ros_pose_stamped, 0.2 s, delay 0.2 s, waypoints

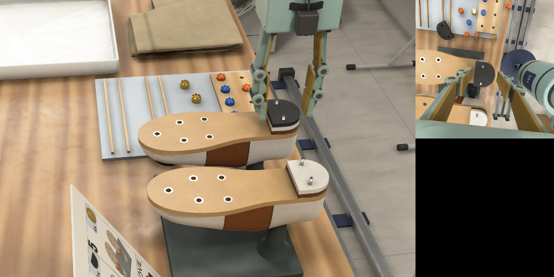R 476 -105 1066, -2 -1 -100, -100 2 2, 70. Base. Camera 818 810 1737, -17 -77 -62, -98 18 5
pose: {position: {x: 0.4756, y: -0.1047, z: 1.0660}, orientation: {x: 0.700, y: -0.714, z: -0.003, w: 0.010}}
gripper: {position: 0.0704}
base: {forward: 0.0000, left: 0.0000, turn_left: 0.000}

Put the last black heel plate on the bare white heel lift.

pose: {position: {x: 0.5279, y: -0.1343, z: 1.0938}, orientation: {x: 0.702, y: -0.712, z: -0.004, w: 0.010}}
base: {forward: 0.0001, left: 0.0006, turn_left: 0.000}
